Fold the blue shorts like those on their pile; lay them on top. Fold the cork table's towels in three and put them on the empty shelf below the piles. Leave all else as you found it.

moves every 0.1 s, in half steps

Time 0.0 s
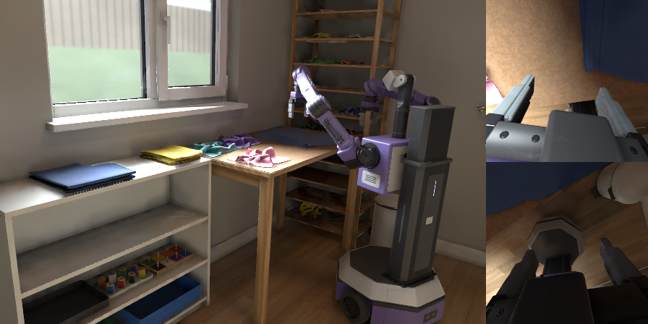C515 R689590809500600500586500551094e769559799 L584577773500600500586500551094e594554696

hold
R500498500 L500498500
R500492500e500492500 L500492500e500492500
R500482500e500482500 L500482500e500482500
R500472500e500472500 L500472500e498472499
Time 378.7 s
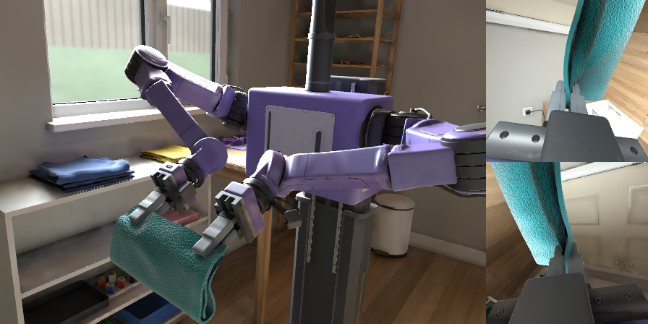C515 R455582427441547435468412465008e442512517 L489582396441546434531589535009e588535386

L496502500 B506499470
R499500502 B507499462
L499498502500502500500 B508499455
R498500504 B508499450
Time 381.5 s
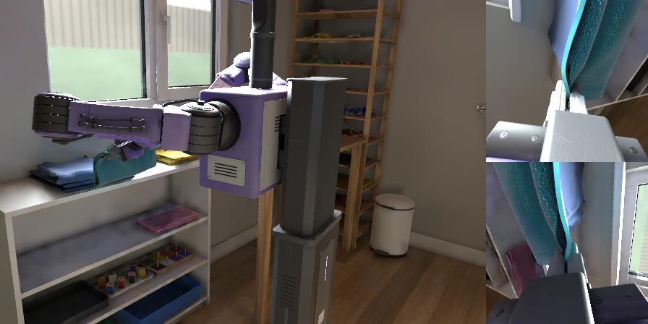C515 R425582598425547547460412525008e512512626 L400582560425547547540588475009e408536459

L499500497 B505499466
B504499472
R499500497 B503499478
L501498498 B502499486
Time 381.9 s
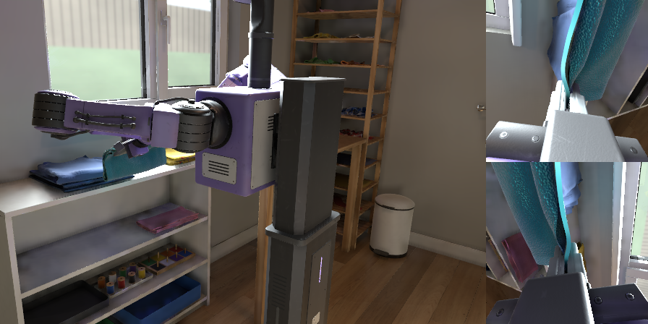C515 R431582608430547553463412528008e520512628 L403582571429547553537588472009e403536470

L500498496
hold
hold
hold
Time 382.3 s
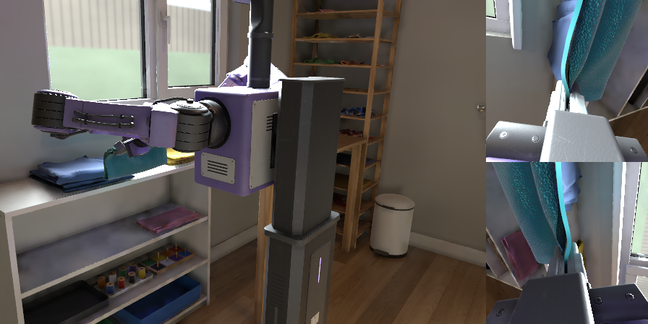C515 R431582608430547554463412529008e520512628 L403582571430547554537588472009e402536471

R500500500
hold
hold
hold
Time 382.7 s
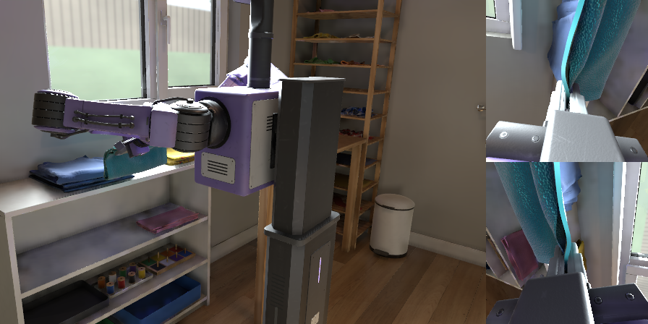C515 R431582608430547554463412529008e520512628 L403582572430547554537588472009e402536471

L500502500 B500500500
R500506500e500506500 L500506500e500506500
R500516500e500516500 L500516500e500516500
R500526500e500526500 L500524500e500526500
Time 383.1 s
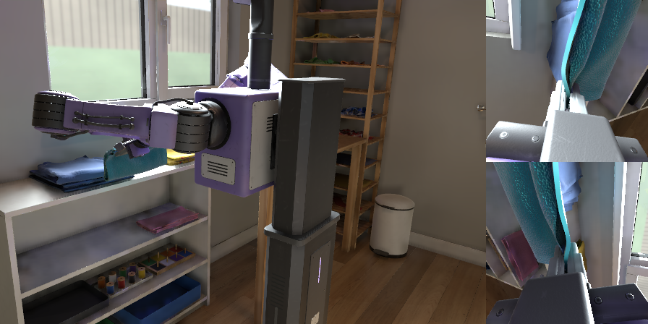C515 R431584608430547554463412529008e520513628 L403584572430547554537588472009e402537471

R500534500e502536501 L500534500e500536500
R500542500e502544501 L500542500e500544500
R500552500e500550500 L500552500e500550500
R500560500e497554501 L500558500e499554502
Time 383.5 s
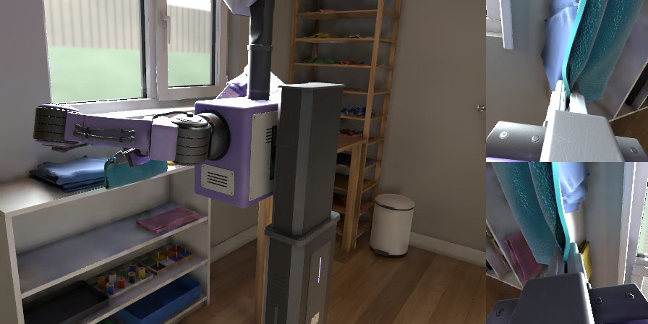C515 R431591608430547554463412529008e520520628 L403591572430547554537588472009e402545471

R500560500e496556500 L500560500e499554502
R500556500e497554501 L500558500e499552502
R502550501e500550500 L503552499e500550500
R502548501e500548500 L503550499e500548500
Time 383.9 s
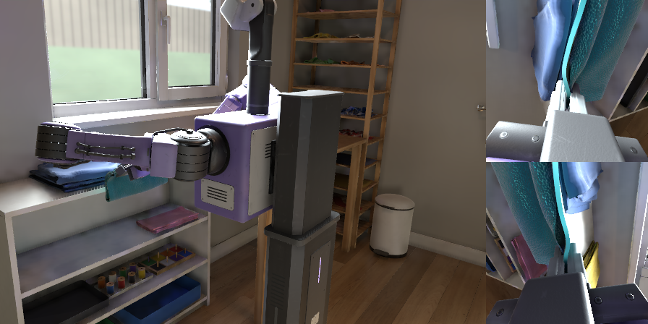C515 R431602608430547554463412529008e520531628 L403602572430547554537589472009e402555471

R500546500e500546500 L501546498e500546500
R500544500e500546500 L500544500e500544500
R500546500e500546500 L500546500e500546500
R501546498e500546500 L500546500e500546500
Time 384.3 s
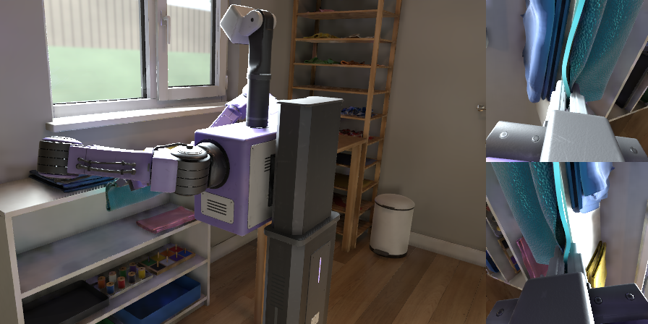C515 R431611608430547554463412529008e520539628 L403611572430547554537589472009e402563471

R501546498e500546500 L500546500e500546500
R500544500e502546501 L500544500e500546500
R500544500e502546501 L500544500e500546500
R500546500e502548501 L500546500e500548500
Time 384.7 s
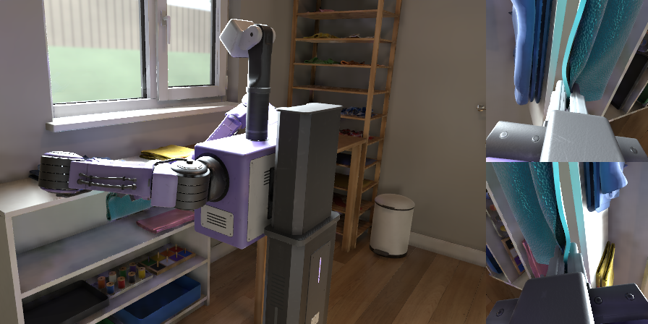C515 R431620608430547554463412529008e520548628 L403620572430547554537588472009e402572471

R500550500e500550500 L500550500e500550500
R500548500e502550501 L500548500e500550500
R500548500e502550501 L500548500e500548500
R502548501e502550501 L500548500e500548500
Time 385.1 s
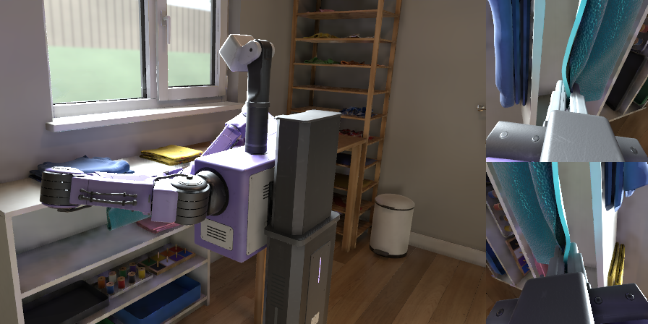C515 R431629608430547554463412529008e520557628 L403629572430547554537588472009e402581471

R502550501e500550500 L501550498e500550500
R500550500e500548500 L501550498e500550500
R500550500e498550499 L500550500e500550500
R500548500e500548500 L500548500e500548500
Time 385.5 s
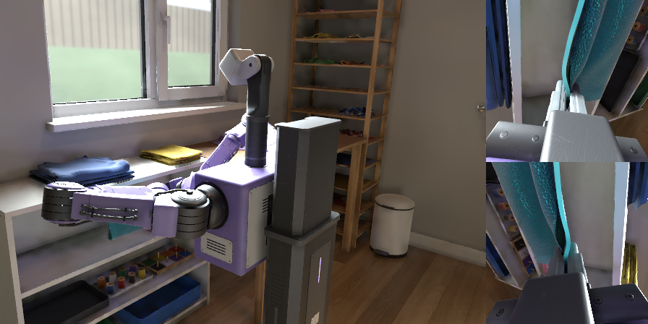C515 R431638608430547554463412529008e520566628 L403638572430547554537589472009e402591471

R500546500e500548500 L502546501e500548500
R500546500e502548501 L502546501e500546500
R500546500e502550501 L500548500e500548500
R500548500e502550501 L500548500e500548500
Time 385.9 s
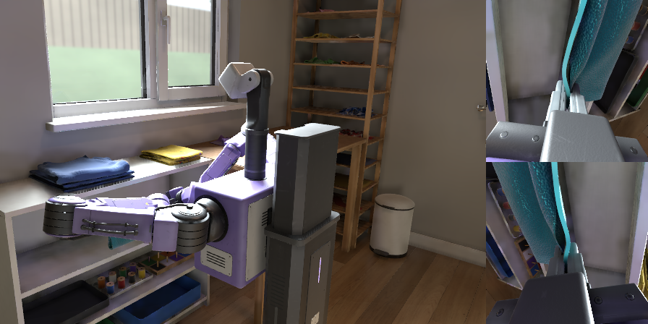C515 R431647608430547554463412529008e520575628 L403647572430547554537588472009e402600471

R500546500e502548501 L500546500e501548498
R500540500e504544500 L500540500e501546498
R500530500e506536501 L500530500e501538498
R501520498e504526500 L500520500e498526499
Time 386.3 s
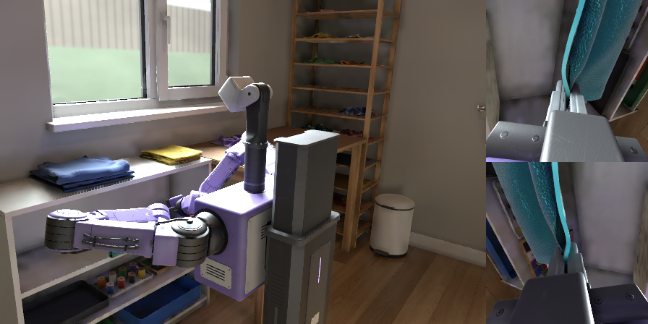C515 R431655608430547554463412529008e520584628 L403655572430547554537588472009e402608471

R503510499
R502504501
hold
hold
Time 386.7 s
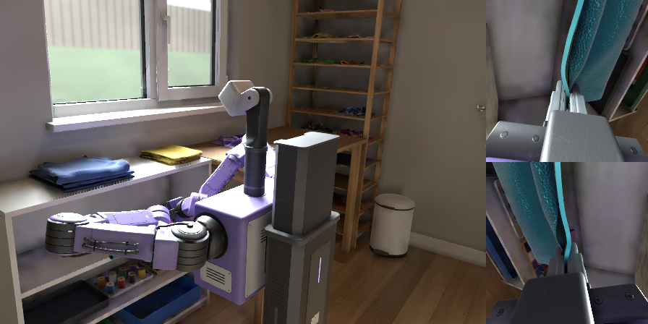C515 R431656608430547554463412529008e521585628 L403656572430547554537588472009e402610471

hold
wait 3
R482500516501500503500 L482500516501500503500
R463500534504500506500 L465500535504500506500
R451500546504502506500 L450498548504502506500
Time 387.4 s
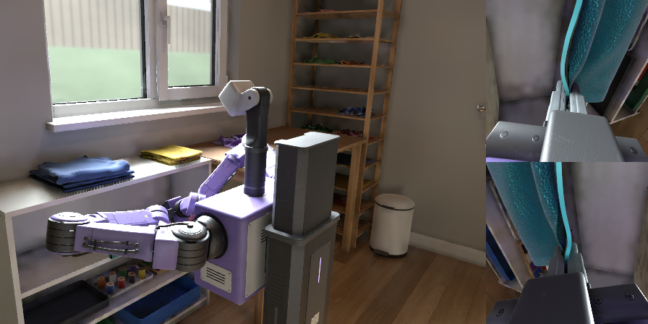C515 R428656611430545555464411528008e520586628 L400656575429545555536589473009e402610472

R450500548506502507500 L449498550504502506500
R451496546506502507500 L450496548506502507500
R451498546506500507500e488518503 L450498548506502507500e503510523
R450498548503500508500 L450500548506502507500
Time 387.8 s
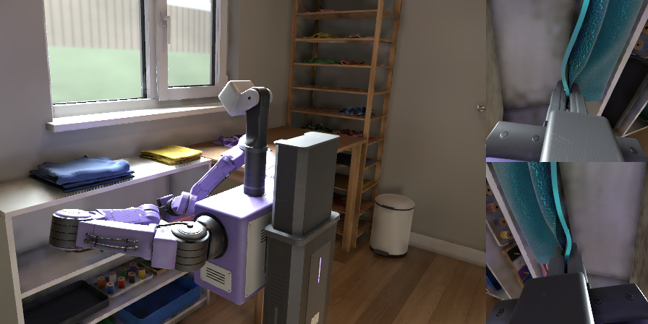C515 R419656620429541557468409525008e517588628 L391655584428540556532591475009e402610477

R452498549505500509500 L448498547506500507500
R452496549505500509500 L450498548506502507500
R453496547506500507500 L450498548506502507500
R451496546506500507500 L450498548506502507500
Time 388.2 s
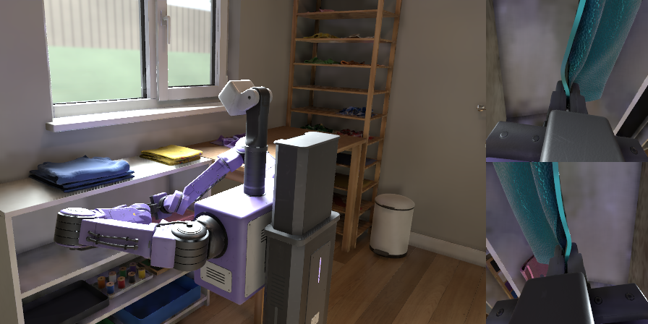C515 R410655629427536558472407522008e514591628 L381655593427536558528593478009e403611483

R451498546506502507500 L450498548505500509500
R451498546505502509500 L448496547505500509500e507512534
R451498546506500507500 L450498548506502507500
R455500543504500506500 L455500543505502504500
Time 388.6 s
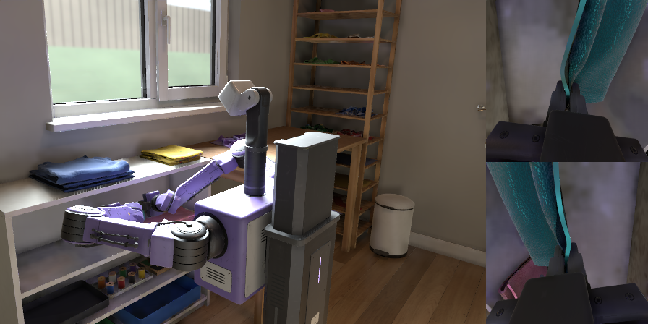C515 R400655638426531560476405519008e510594626 L372655601425530559524595481009e404612490

R459502539505500504500e479524493 L459502539503502503500
R461504533e479526493 L460502535503500503500
R461504533503500503500 L461504533503500503500
R461502533502500505500 L461504533503500503500
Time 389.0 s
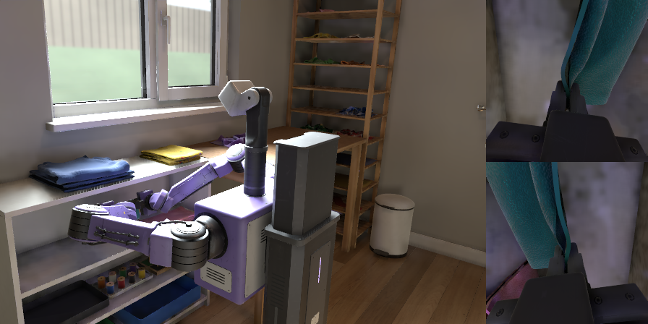C515 R392656644425528560478404518008e505599624 L364656608425528560522596483009e406614496

R461504533 L461504533503500503500
R461504533503500503500 L461504533503500503500
R461504533 L461504533
R461504533503500503500 L460504535503500503500
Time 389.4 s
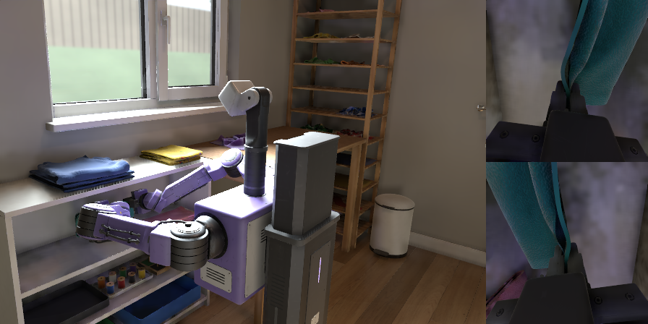C515 R385657651425526561480403516008e500603621 L356657615425526560520597484009e409615503

R467504531 L465504530
R485510515 L485512515500500500500
R506516496498500499500 L506518496
R520520485497500497500 L520520485497500497500e491508481
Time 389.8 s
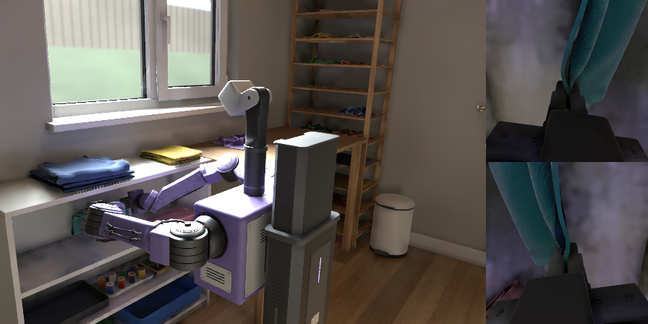C515 R381659654425526561480403516008e497606619 L353659618425526560520597484009e411617507

R523520482497500497500 L522520481497500497500
R522520481497500497500 L522520481497500497500
R522518481497500497500 L523520482497500497500
R523516482497500497500 L523516482497500497500
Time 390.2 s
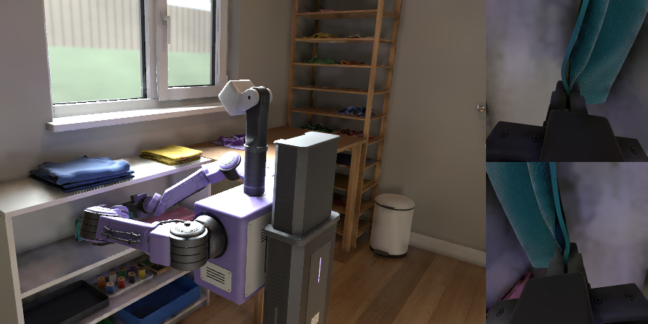C515 R385662651425529560477404518008e499605620 L357663615425529560522596482009e409618504

R523516482497500497500 L522516481497500497500
R522516481497500497500e512502512 L522516481497500497500
R521516483497500497500 L522518481495500496500
R521520483495500496500 L521520483495500496500
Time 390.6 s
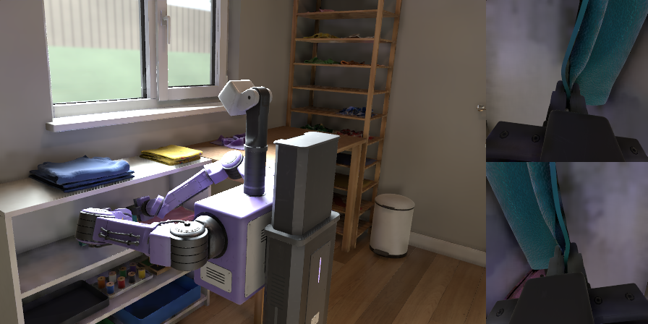C515 R390665647426532559475405520008e502604623 L361666611426532559525595480009e408618500

R521524483495500496500 L520522485495500496500
R521524483495500496500 L520524485496500494500
R520526485496500494500 L520526485496500494500
R521524483494500493500 L519524482496500494500
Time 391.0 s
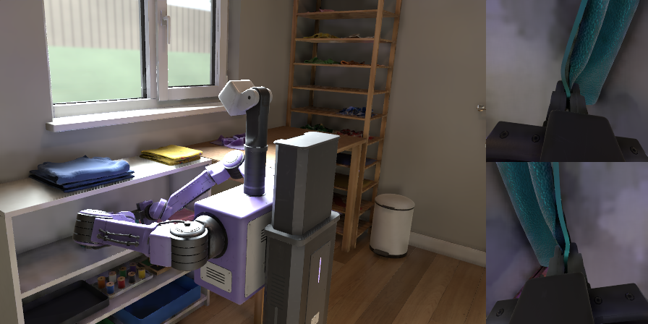C515 R394670644427536558472407522008e503604624 L365670608427536558528593478009e407618499

R521524483494500493500 L521526483494500493500
R521526483494500493500 L521526483494500493500
R520528485494500493500 L521528483494500493500
R520530485494500493500 L521530483494500493500e497512492
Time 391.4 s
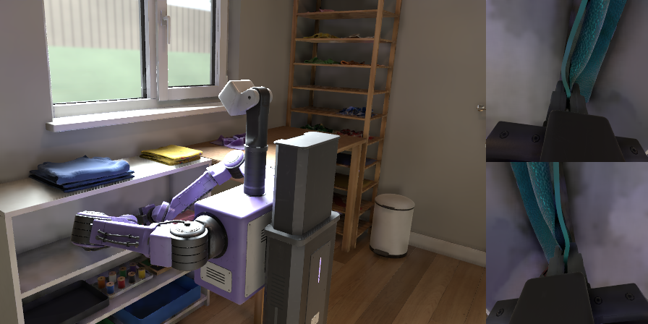C515 R397675641429541557468409525008e504604624 L369675605429540557532591475009e407619497

R520530485494500493500 L520528485494500493500
R517526486 L516524488494500493500
R514522489495500496500 L514522489
R511520490495500496500 L511520490495500496500
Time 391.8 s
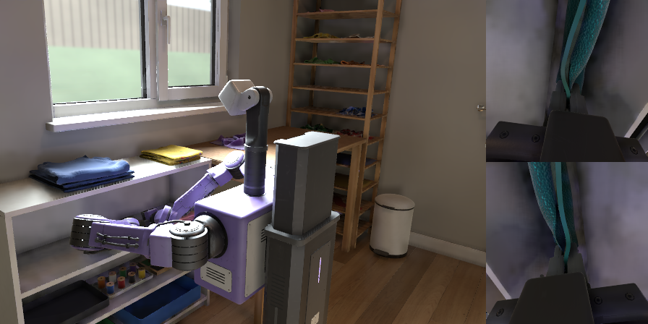C515 R401680639430544556465410528008e504605625 L372679603430545556535589472009e406620495

R510518491496500494500 L510520491495500496500
R510518491496500494500 L510518491495500496500
R510516491 L510518493497500497500
R507512494497502497500 L507512494497500497500
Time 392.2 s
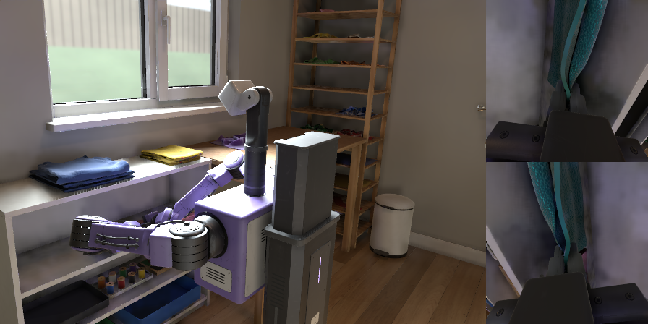C515 R403683637431548555463412530008e504605625 L374683601431548555537588470009e406621495

hold
R500502500498500499500
R500500500
hold
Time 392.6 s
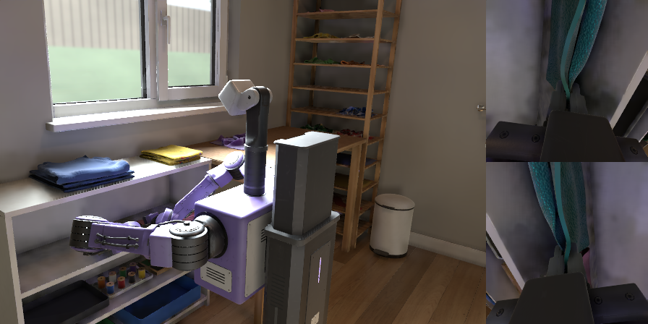C515 R403684637432549555462413530008e504606625 L374684601432549555538587469009e406621495

hold
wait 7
R503500497499500497500 L503500497499500497500
R507502494497500497500 L507502494
R510502491495500496500 L510502493497500497500
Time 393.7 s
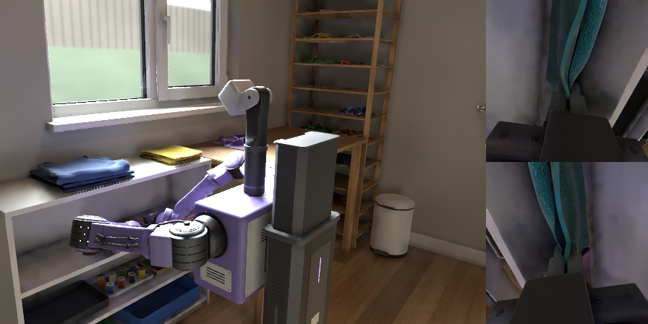C515 R403684636432549554461413531008e504605625 L375684600432549554539587469009e406621495

R510504491495500496507 L510502493497500497507
R504500495 L504498495495500496500
R500494500497500497507 L501496498497500497511
R497492503 L497494501497500497500
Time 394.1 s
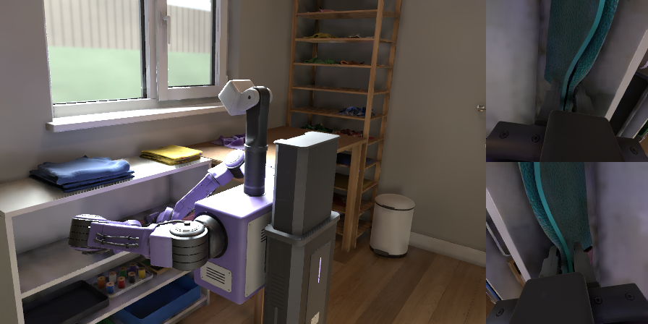C515 R405684635433552553460415533023e505604625 L376684599433552553541585467023e406620494

R497490503497500497508 L497492503497500497508
R497492503 L497490503
R497492501497500497500 L497490503499500497500
R503496497 L503494497497500497500
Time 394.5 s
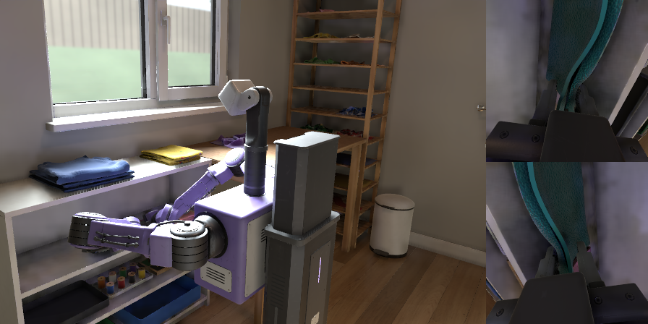C515 R404682636434554553458416534031e505602625 L375682600434554553542584466031e406618495

R510496491497500497500e508498506 L510498491
R516498488e510496507 L516500488497500497500
R517498486499500497500e507492503 L517500486
R517500486499500497500e505492502 L517498486499500497500
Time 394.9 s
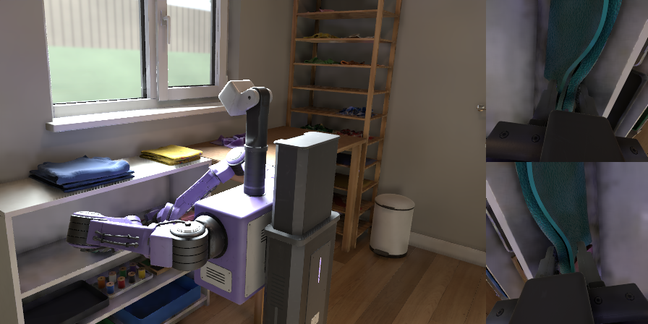C515 R406682634435556552457417535031e506601626 L378682598435556552544583465031e405617493

R517500486497500497500e507492503 L517498486497500497500
R520496485497500497500e511490505 L520496485
R521492483497500497500 L521494483497500497500
R522490481498500495500 L523492482497500497500
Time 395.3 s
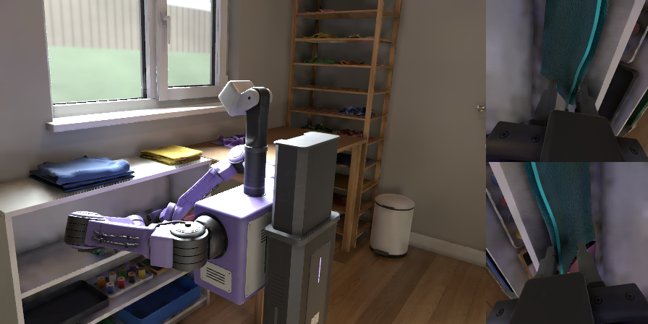C515 R410681631436558551455418536031e508599626 L381681595437558551545581464031e405616491

R523490482496500494500 L523490482495500496500e495496487
R524492480495500496500 L524490480495500496500
R526488481495500496503 L522490479495500496503
R528484477493500490500 L527484475491500490500
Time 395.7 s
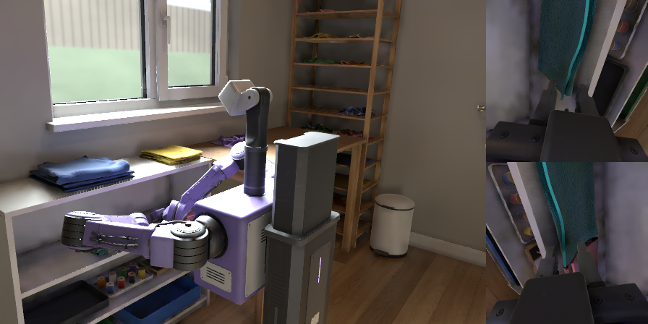C515 R414680627438561549452421538034e510596627 L386680592438561550548579462034e404615488

R531478474489500484500 L529478469487498485500
R535474472484500482500 L532472466487498481500
R536472472484500482505e528464501 L532472466485498480505
R536472474485500480500e528468501 L531472465485500480500
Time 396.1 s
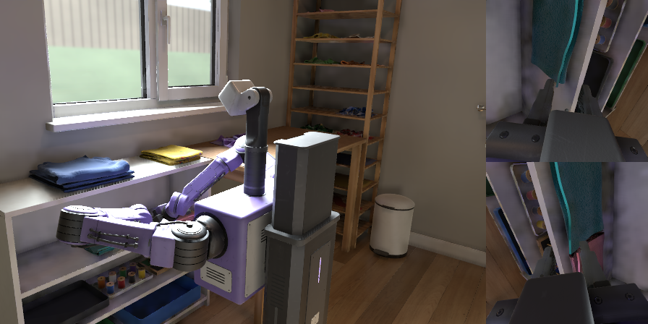C515 R421675623445571544445429544039e515589627 L391675586445571544556570456039e403609484

R535472472485498480503 L531472465485500480503
R534472473485498480500 L531472465485500480500
R536472472483498479503 L532472466483498479503e501476483
R536474472483500479500 L532474466482498481500e501482487
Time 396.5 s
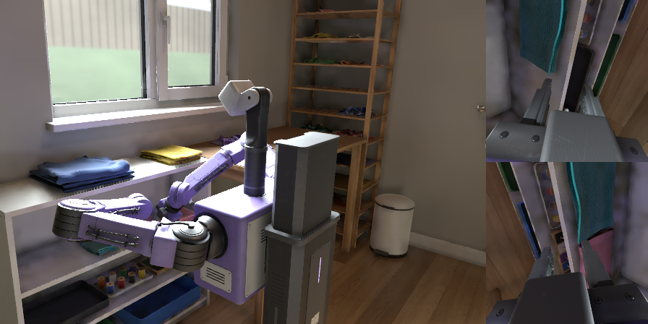C515 R427670618454581536436442550045e519583627 L397670579455581537564558450045e403604480

R536474472485500480503 L531474465482498481503
R536472474485500480500 L531472465485500480500
R536472474485500480503 L531472464485500480503
R536472474485500480500 L531472464485500480500
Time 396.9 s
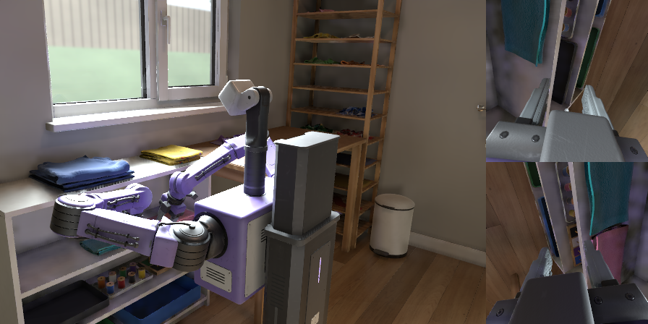C515 R434665613465590527429455555051e524579626 L403665573465589528571545445051e404600477

R534474473487500481500 L530474467484498482500
R523482482490498487500 L520482478
R510492491 L510492491494500493500
hold
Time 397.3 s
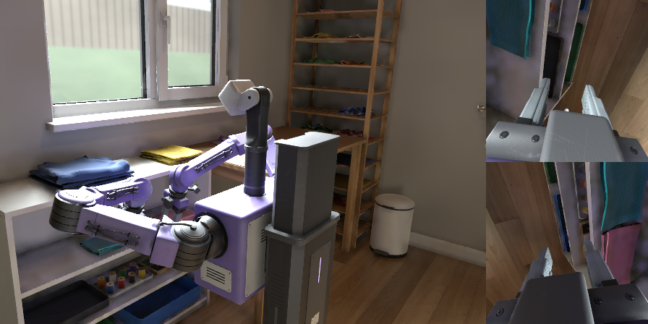C515 R439661609473594521425465557051e526577626 L408661568472594521574535443051e405597476

hold
hold
hold
R500496500 L500496500
R500488500e500494504 L500488500e498494499
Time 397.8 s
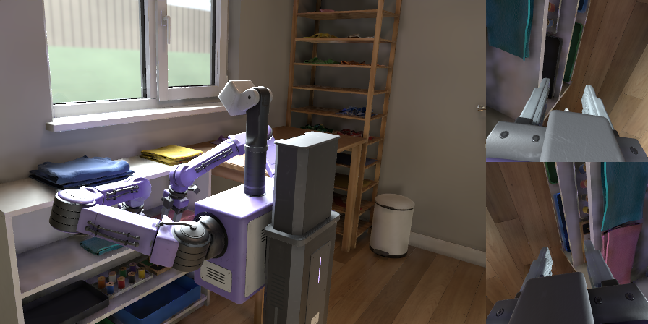C515 R439661609473594521425466557051e526577626 L408661568473594521574534442051e405597476

R500478500e500484504 L500478500e498482499
R500468500e499472502 L500468500e500470500
R500460500e500462500 L498460499e500460500
R500450500e501452498 L500450500e500452500
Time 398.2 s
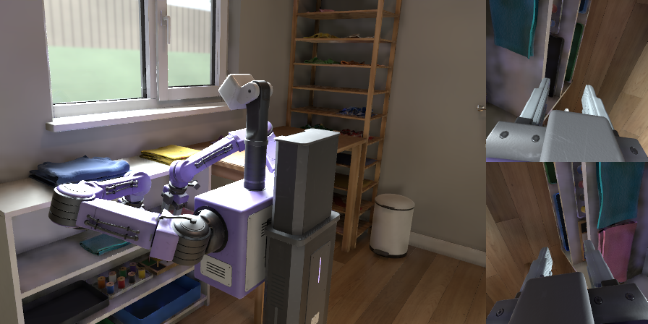C515 R439656609473594521425466557051e526573627 L407656568473594521574534442051e404592476

R500442500e503448499 L500442500e501446498
R500444500e501448498 L501444498e500448500
R500446500e500450500 L501448498e500448500
R500448500e500448500 L500450500e500448500
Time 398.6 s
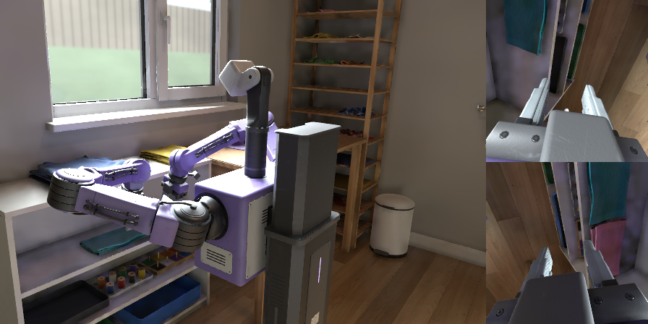C515 R439645609473594521425466557051e526563627 L408645568473594521574534442051e405582475

R500448500e500450500 L500450500e500448500
R500450500e500450500 L500450500e500450500
R500450500e500450500 L500450500e500452500
R500450500e500450500 L500448500e500450500
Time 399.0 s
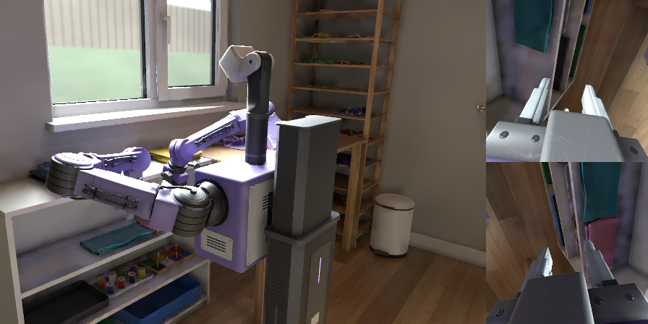C515 R439636609473594521425466557051e526554627 L407636568473594521574534442051e405573476

R500452500e498450499 L500450500e500452500
R500450500e500450500 L500450500e500450500
R500448500e500450500 L500450500e500450500
R500450500e500450500 L500450500e500450500
